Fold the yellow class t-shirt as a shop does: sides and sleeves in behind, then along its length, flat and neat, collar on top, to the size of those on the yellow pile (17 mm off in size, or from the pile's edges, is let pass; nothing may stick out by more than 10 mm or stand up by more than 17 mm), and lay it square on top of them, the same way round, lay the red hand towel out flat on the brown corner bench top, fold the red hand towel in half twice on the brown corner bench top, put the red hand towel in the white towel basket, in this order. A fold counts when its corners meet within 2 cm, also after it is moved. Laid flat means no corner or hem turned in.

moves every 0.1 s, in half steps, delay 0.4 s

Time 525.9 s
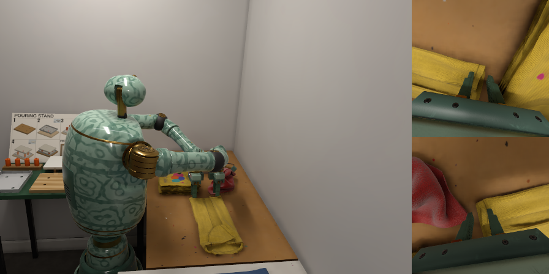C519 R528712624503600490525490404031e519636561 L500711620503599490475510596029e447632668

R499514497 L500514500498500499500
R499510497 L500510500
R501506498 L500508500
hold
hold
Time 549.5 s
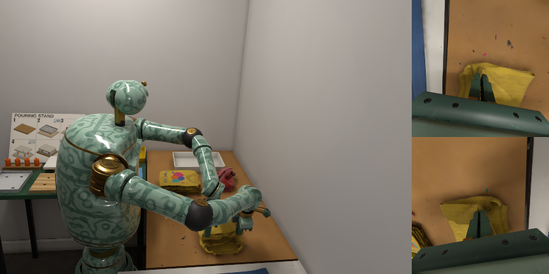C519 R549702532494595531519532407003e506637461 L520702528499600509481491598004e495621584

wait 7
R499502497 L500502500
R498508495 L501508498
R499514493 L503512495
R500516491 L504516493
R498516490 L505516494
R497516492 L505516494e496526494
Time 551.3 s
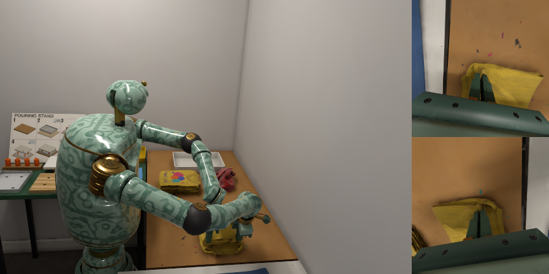C519 R549708529494595531519532407003e505639460 L522708526498600509481491598004e494628582

R501510498 L499510497
R500506500 L500508500
R500504500 L500506500
hold
hold
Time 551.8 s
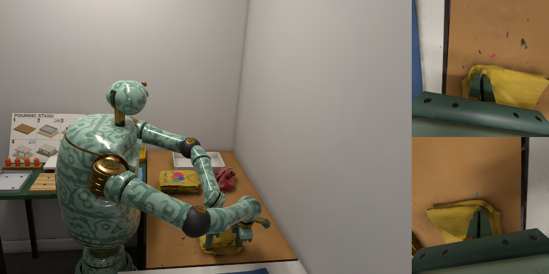C519 R549712529494595531519532407003e505641460 L522711525498600509481491598004e494631581

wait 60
R498500499502500501510
R498500499500500500505 L499500497500500500504
R499500497 L500500496500500500508
R500500496498500499497 L500500496
R501500494498500499513 L499500493500500500507
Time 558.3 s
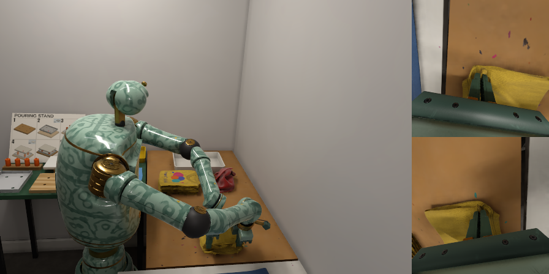C519 R549713528494595531519532407003e505642460 L522712525499600509481491598004e493632580

R501500494 L499500493
R501500494498500499505 L499500493500500500505
R501502494 L501500494
R501502494 L501500494
R500500491 L499500493
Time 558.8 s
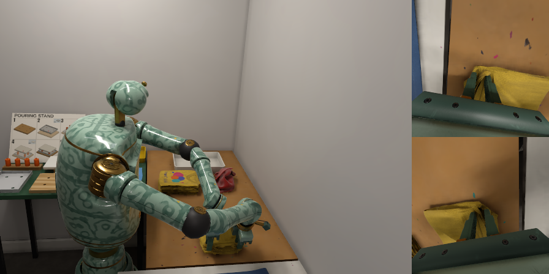C519 R550713528494595531519531407019e505642460 L522713524498600509481491598019e493633579

R500500491 L500500491
R500500491 L500500491
R502500492 L502500492
R501500494 L502498492e494514495
R499498493 L500498491e494516495
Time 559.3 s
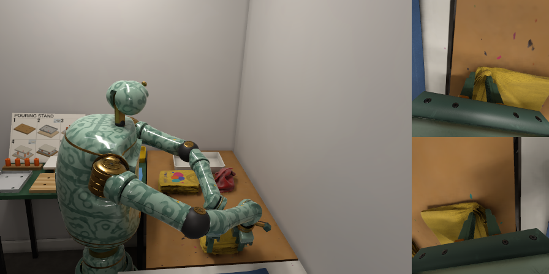C519 R550714526494595530519531407024e505642459 L523713522498600509481491598024e492634577

R500496491 L499498493
R502494492 L499494493
R501488494 L501490494
R500484496 L500486496
R499478497 L501480498
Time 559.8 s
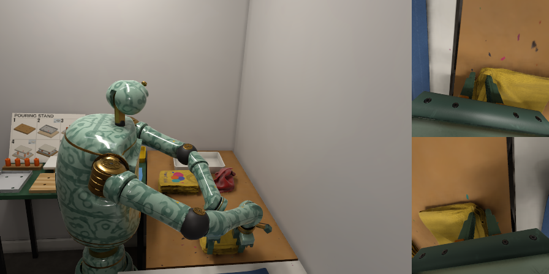C519 R550714523494595530519531407024e504641457 L523713520498600509481491598024e490636574

R497474501 L499474502
R498468504 L500468504
R497466505 L498466504
R497470505 L498470504
R498480504 L498480504
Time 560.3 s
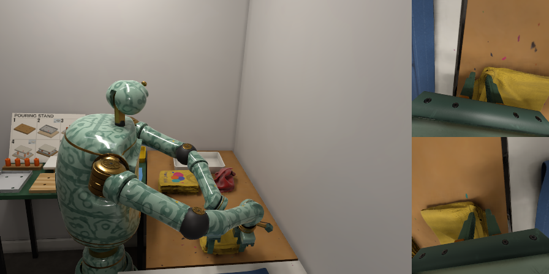C519 R551710522494595530519531407024e504640456 L523710518498600509481491598024e490635573

L499490502
R500496500
hold
hold
L499498502
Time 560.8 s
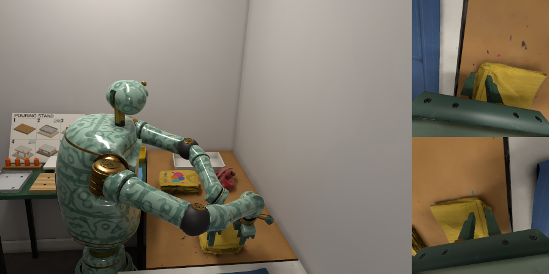C519 R550703523494595530519530407024e504636455 L523702519499600509481491598024e492630576

R499500506 L499498506 B500500498
R498500517500498500500 L500498513500498500500 B500499493
R500498527500496500500 L503500521500494500500 B501499488
R500498531500494500500 L503500526500494500500 B501499485
R502500537500492500500 L505498531500494500500 B501499482
R502498541500492500500 L504498533500492500500 B501498481
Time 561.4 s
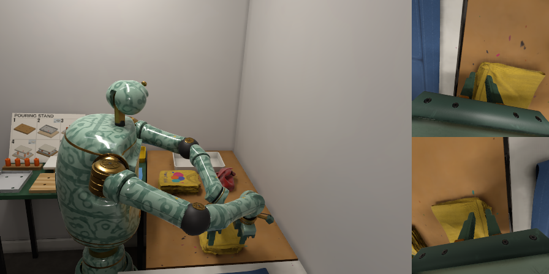C519 R551703523494595530519531407024e504636455 L523702519498600509481491598024e492630576

R501498543500492500500 L502498532500492500500 B501498480
R501500538501492498500 L502500532500492500500 B501498481
R501500534501494498500 L504500529502494501500 B501499483
R500498527500496500500 L502498523502496501500 B501499487
R500498518 L499498515500496500500 B501499491
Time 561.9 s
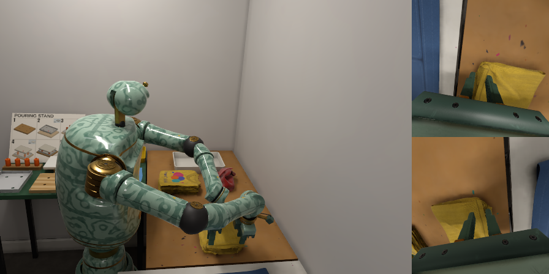C519 R551703523494595530518531407024e502636458 L523702519498600508481492598024e499628579

R499498511500498500500 L501498507
hold
L499500502
hold
hold
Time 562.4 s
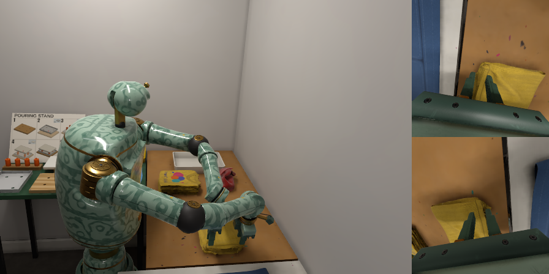C519 R551703522494595530518531407024e501636458 L523702519498600509481491598024e503627579

R500498500500500500504 L497498505
R500498500500500500510 L496496512500500500505
L496492521
R497500501500500500505 L495490529500500500505
R499502502 L494490535
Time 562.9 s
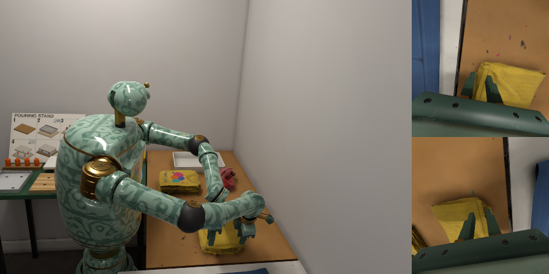C519 R551703523494595530518531407024e501636458 L523702519498600508481491598024e503627579

R498502504498500499506 L491488540503500499506
R499504506496500498500 L492486543
R501506507496500498506 L491486545502500501505
R502508510496500500500 L491486545
R501508512494500499504 L492488543502500501504
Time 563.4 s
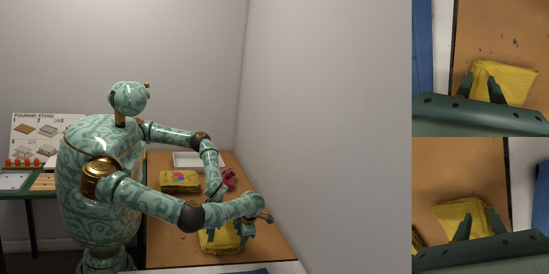C519 R551703523494595530518531407039e501636459 L522700525498600508481492598034e504624586

R500508509 L492490538
R501508507496500498500 L493490532
R502506505496500500500 L496492522
R500502504 L497494514
hold
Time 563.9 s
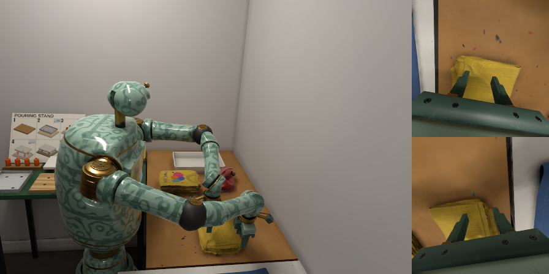C519 R551705525495596526519527405055e502636462 L519697537498600510481490598049e506620597

R498500499500500500503 L497498501
hold
hold
R499498502
L500500500501500498500
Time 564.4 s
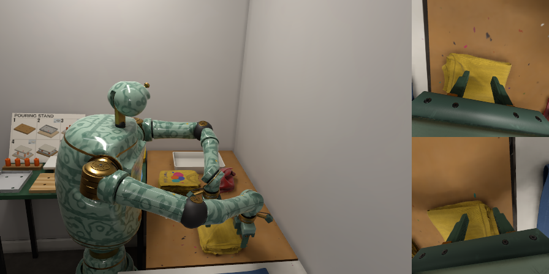C519 R551706526495597524519524405055e502637465 L518695542498599510481490598049e506618603

hold
hold
R500502500
R500506500498500499500
R498512499
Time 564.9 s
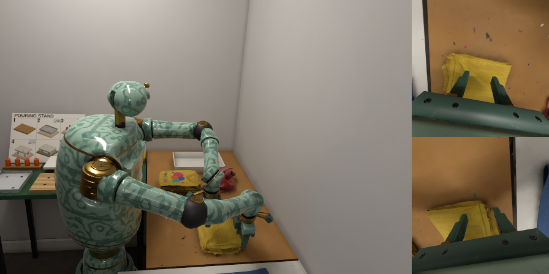C519 R551706526495597524519524405058e502637465 L518695542498599510481490598049e506618602

R498516499498500499500
R498520499496500498500
R500522500496500498500
R500522500496500498500
R498522499496500498500
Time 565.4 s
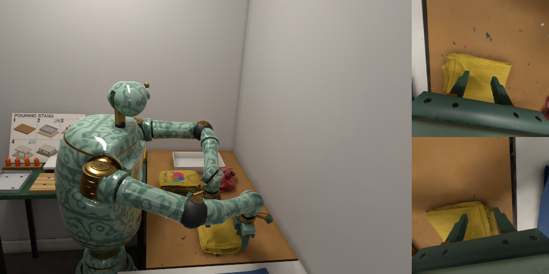C519 R551708526495597523519523405058e502638466 L518696542498599510481490598049e506618602

R499520497496500500500
R501518498
R500512500498500499500
R498508499
R498510499
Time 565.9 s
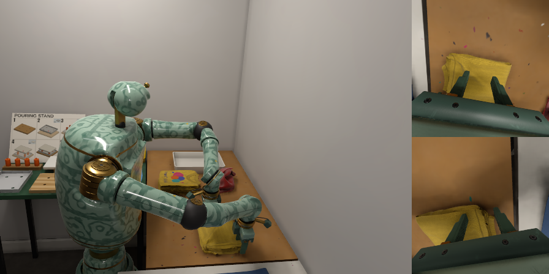C519 R551715526496598520519520404058e502641469 L518696542498599510481490598049e506618602

hold
R497508501500500500500
hold
hold
hold
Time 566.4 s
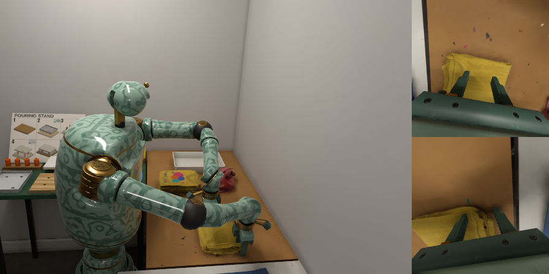C519 R552716526497598518519518404058e502641469 L518695542499599510481490598049e506618602

R498508499
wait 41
R499508502504500502497
R498506504508500502492
R496506507511500501500
R496506509513500502495
R496506512512500504500
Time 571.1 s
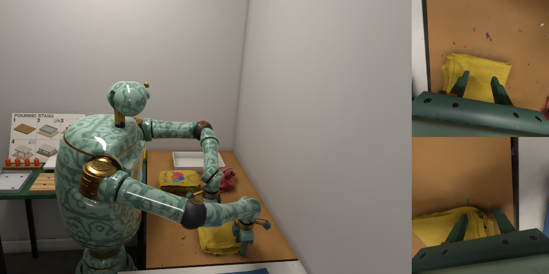C519 R552716526496598518519518403056e502641469 L518695542499599510481490598049e506618602

R496506512510500503494
R496508513513500502500
R496506512513500502493
R496508516513498502500
R497508514514498503495
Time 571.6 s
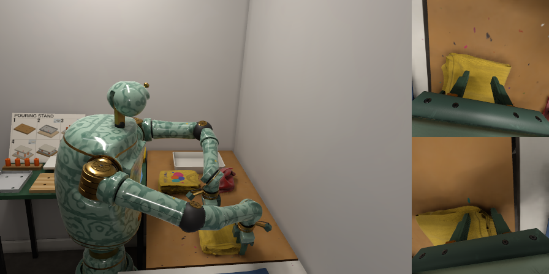C519 R551716527495597525518525405040e502642468 L518695542499599510481490598049e506618602

R497508514517500502500
R498508513517500502493
R496508516517498502500
R499506515517500502496
R498508517516500504500
